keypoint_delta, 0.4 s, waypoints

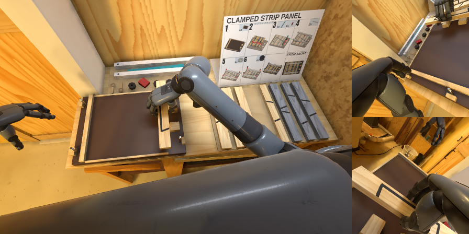R -50 563 309, -4 100 -2, -99 -5 -11, 35, tips 17 21 123, 26 72 125, 6 73 124, -15 73 121. L -442 487 201, 0 100 1, -44 1 -90, 96, tips 17 13 122, 29 -106 123, 6 -107 125, -18 -107 121. Base. Head -12 63. Camera 675, 0 89 45, 100 0 0

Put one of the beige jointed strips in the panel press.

R351507485484499499513500502t501515497i499492498m500496499r500498500 L500500500 B500500500 E499499
